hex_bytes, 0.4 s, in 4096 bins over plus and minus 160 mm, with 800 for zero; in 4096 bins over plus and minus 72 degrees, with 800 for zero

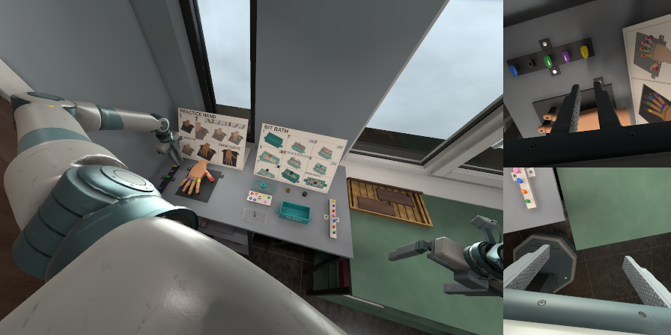R 488 572 59, 1 100 1, 82 0 -58, 128. L -408 719 603, 1 100 -1, 36 0 93, 24. Base. Head 35 52. Camera 816, 0 79 61, 100 0 0

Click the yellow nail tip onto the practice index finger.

8017FC7FF8008008000009C883BA597FE8097A4D03800800800800800
